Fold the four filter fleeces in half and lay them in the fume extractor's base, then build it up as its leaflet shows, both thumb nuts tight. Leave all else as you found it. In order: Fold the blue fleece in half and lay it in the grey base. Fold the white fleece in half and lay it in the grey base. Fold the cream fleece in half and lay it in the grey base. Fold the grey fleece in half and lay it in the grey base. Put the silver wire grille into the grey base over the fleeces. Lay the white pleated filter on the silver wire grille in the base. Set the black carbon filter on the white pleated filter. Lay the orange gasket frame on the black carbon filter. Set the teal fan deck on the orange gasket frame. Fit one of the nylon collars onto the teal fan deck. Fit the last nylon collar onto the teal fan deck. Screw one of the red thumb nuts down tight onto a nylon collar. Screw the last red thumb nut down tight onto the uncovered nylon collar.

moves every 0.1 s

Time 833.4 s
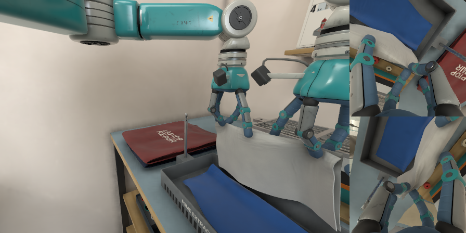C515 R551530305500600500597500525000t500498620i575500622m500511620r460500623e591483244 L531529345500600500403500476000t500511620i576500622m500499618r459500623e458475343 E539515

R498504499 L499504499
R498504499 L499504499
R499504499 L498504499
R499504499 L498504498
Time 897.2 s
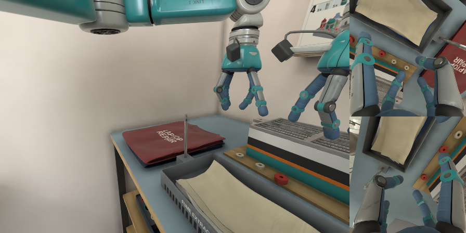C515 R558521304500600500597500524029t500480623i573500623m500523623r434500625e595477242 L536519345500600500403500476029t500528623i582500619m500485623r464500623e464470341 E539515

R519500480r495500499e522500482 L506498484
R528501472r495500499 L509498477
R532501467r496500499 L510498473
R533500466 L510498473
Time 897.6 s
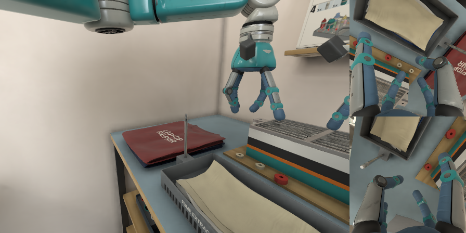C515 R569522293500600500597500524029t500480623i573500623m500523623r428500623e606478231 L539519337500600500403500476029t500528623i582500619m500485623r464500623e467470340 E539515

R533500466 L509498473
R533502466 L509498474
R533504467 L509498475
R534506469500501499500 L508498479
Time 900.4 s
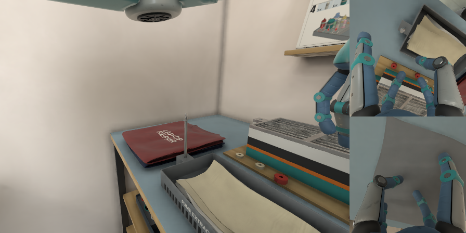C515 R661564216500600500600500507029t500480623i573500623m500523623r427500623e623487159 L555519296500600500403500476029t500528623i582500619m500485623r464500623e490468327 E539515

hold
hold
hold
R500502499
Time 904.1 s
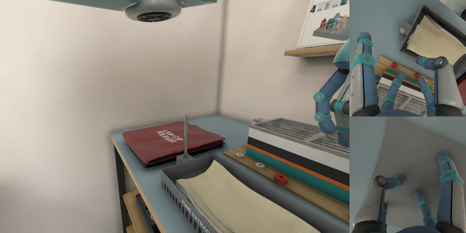C515 R611567231501600500600500507029t500482622i573500623m500525623r427500623e623493162 L555519296500600500403500476029t500528623i582500619m500485623r464500623e490468327 E539515

R473501507
R472501507
R472501506
R473501506
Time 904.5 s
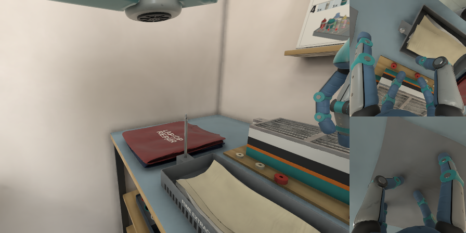C515 R600567234501600500600500507029t500482622i573500623m500525623r427500623e624497167 L555519296500600500403500476029t500528623i582500619m500485623r464500623e490468327 E539515

R473501506
R473501506
R473501507
R473501507
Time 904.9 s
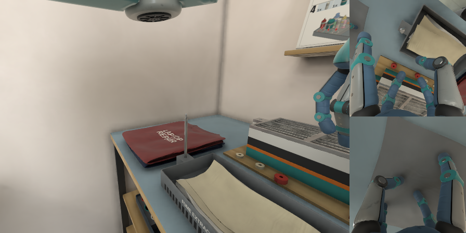C515 R590567237501600500600499507029t500482622i573500623m500525623r427500623e623502173 L555519296500600500403500476029t500528623i582500619m500485623r464500623e490468327 E539515

R473501506
R473501506
R473501506
R473500506
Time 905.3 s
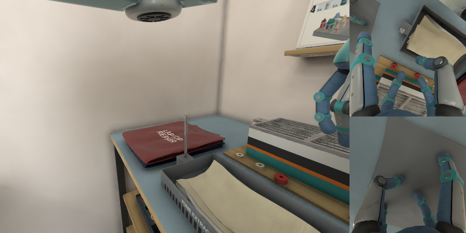C515 R581567240501600500600499507029t500482622i573500623m500525623r427500623e622507180 L555519296500600500403500476029t500528623i582500619m500485623r464500623e490468327 E539515

R473501506
R473501507
R472500506500501501500
R473500506
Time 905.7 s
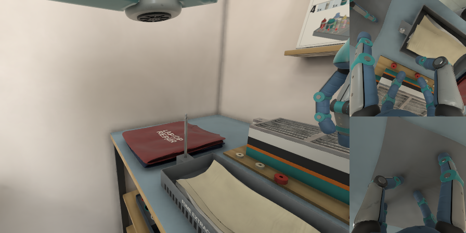C515 R568567243500600499600500507029t500482622i573500623m500525623r427500623e619512189 L555519296500600500403500476029t500528623i582500619m500485623r464500623e490468327 E539515

R476501506
R481501504
R487501502
hold
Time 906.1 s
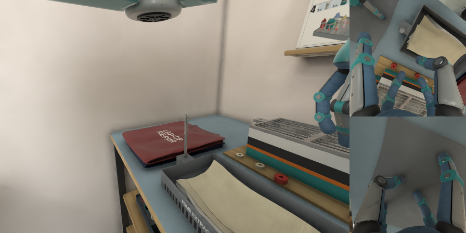C515 R562567244500600499600500507029t500482622i573500623m500525623r427500623e615516196 L555519296500600500403500476029t500528623i582500619m500485623r464500623e490468327 E539515

hold
hold
R500494499t500489501i519500489m500503501r481500489 L503499494i514500489m500487500r452500493
R503488497500499501500t500487501m500504501r479500487 L507500488r446500490
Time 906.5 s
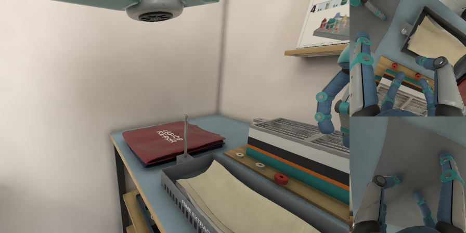C515 R562567244500600499600500507032t500479623i576500622m500525623r425500622e616516196 L556519295500600500403500476030t500528623i584500618m500484623r457500625e491468326 E539515

R511484492501498500500t500491500m500504500r483500489 L511501481r448500485
R518483488501497500500t500498500i508500494m500502500r489500492 L514503476r478500490
R525487483500496500500i505500496 L515505475r490500493
R530492480500494500500i504500496r496500497 L514507476r494500495
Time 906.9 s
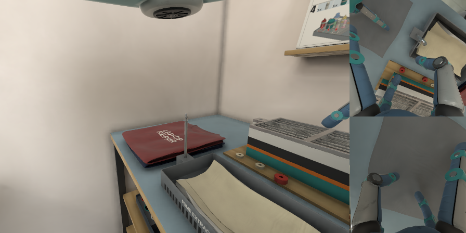C515 R571560239500600500599500512043t500472623i593500611m500528623r404500609e620509188 L562521285500600500403500476041t500528623i596500609m500473623r408500612e498469320 E539515

R533495477500494500500t500501500i504500497 L513509476
R533496477500494500500 L513509476
R533496478500493500500i503500497 L513510477
R530497479500493499500i501500499 L512512478
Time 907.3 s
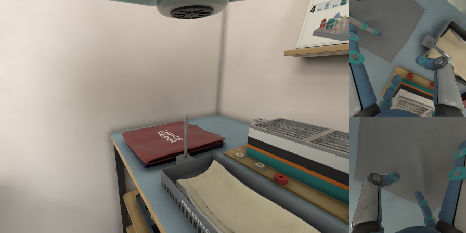C515 R586559229499600500598501522042t500472623i596500609m500528623r404500608e623499170 L568526275500600500403500476042t500528623i596500608m500472623r404500609e505471312 E539515

R523499484500496499500i501500499 L509519481
R515500489500498500500 L505525485
R508502495499499500500 L503532489
R502503498 L501537491
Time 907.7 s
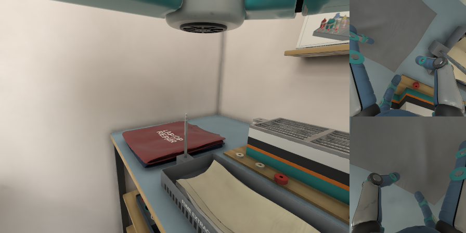C515 R591560225500600500597500525042t500472623i596500608m500528623r404500608e623494161 L571538269499600500403500476042t500528623i596500608m500472623r404500609e508477306 E539515

R499504500 L500539492
R499504500 L500538493
R499504500 L500536495
R500504499 L499534498
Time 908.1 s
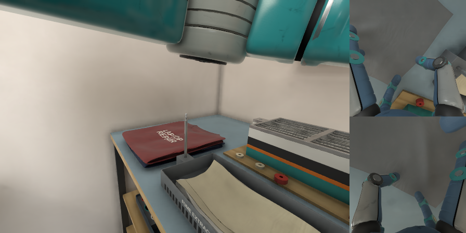C515 R591562225500600500597500525042t500472623i596500608m500528623r404500608e623496162 L571553267499600500403499476042t500528623i596500608m500472623r404500609e510487303 E539515

R500503499 L499528499
R499502499 L499519499
R499500500 L499509499
hold
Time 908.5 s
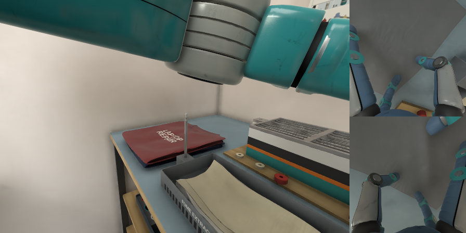C515 R591563225500600500597500525042t500472623i596500608m500528623r404500608e623496161 L571562267500600500403500476042t500528623i596500608m500472623r404500609e510492301 E539515

L500499500
hold
R500500499
R500505499 L499503499
R500510499 L499508499
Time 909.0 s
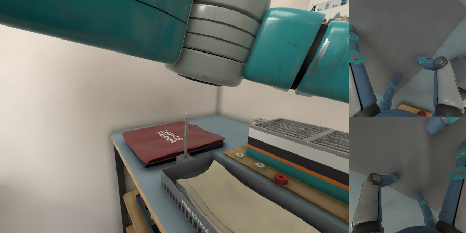C515 R591565225500600500597500525042t500472623i596500608m500528623r404500608e623497161 L571564267500600500403500476042t500528623i596500608m500472623r404500609e510492301 E539515

R500509499 L500508499
R500505499 L500505500
R500503500 L499503500
R500503500 L499503500
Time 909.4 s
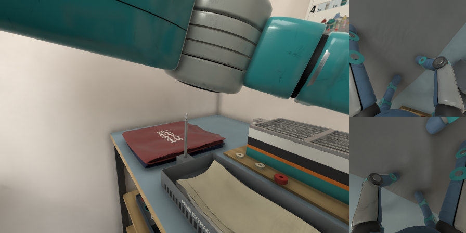C515 R592567225500600500597500525042t500472623i596500608m500528623r404500608e622499161 L571566267500600500403500476042t500528623i596500608m500472623r404500609e510494300 E539515

R500504500 L499503500
R500503500 L499504500
Rm500499500
L500503500
R500502500 Lt500498500m500503500
Lt500494498i498500502m500508498r504500503
Lt500492497i495500504m500511496r505500504
Lm500510497r505500504
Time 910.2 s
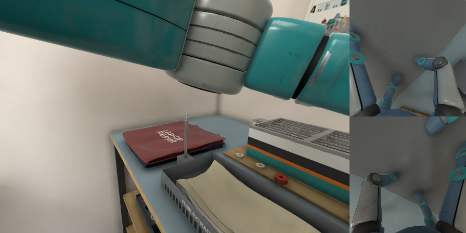C515 R592567225500600500597500525042t500472623i596500608m500528623r404500608e623499161 L571566267500600500403500476034t500524622i594500610m500477621r406500611e510494300 E539515

Lt500496499i495500504m500505499r505500504
Lt500506503i504500497m500492504r496500497
Lt500508504i504500497m500491504
Lt500509504i505500496m500491503
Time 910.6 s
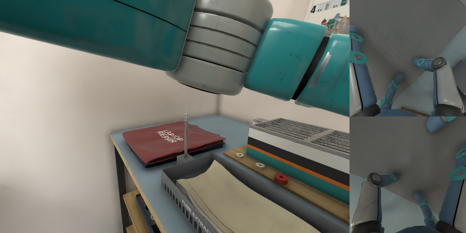C515 R592567225500600500597500525042t500472623i596500608m500528623r404500608e623499161 L571566267500600500403500476030t500523621i594500610m500479621r406500610e510494300 E539515

Lt500509503m500490502
L499502500t500509503m500490503
Rt500505500m500495500 Lt500499502m500500502
Lt500498501
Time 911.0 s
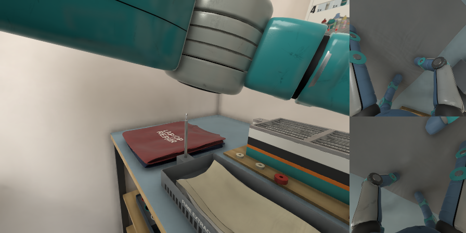C515 R592567225500600500597500525042t500472623i596500608m500528623r404500608e622499161 L571566267500600500403500476035t500524622i596500608m500476622r404500609e510494300 E539515

Lt500496501m500503501
R500503500t500499500m500495500 Lt500495500m500504500
Rm500495500 Lt500496500m500505500
Rm500495500 Lt500500499m500505500
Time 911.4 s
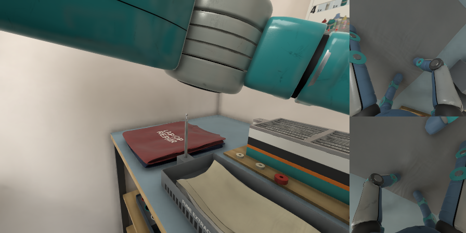C515 R592567225500600500597500525037t500474623i596500608m500525623r404500608e623499162 L571566267500600500403500476032t500523624i596500608m500477623r404500609e510494300 E539515

Rm500495500 Lm500505500
R499502499t500508498i498500501m500489496r501500501 L500503500m500505500
Rt500518493i495500504m500477488r503500503 Lt500498499m500503499
Rt500526487i495500504m500468479r506500505 Lt500488495i497500503m500516492r502500501
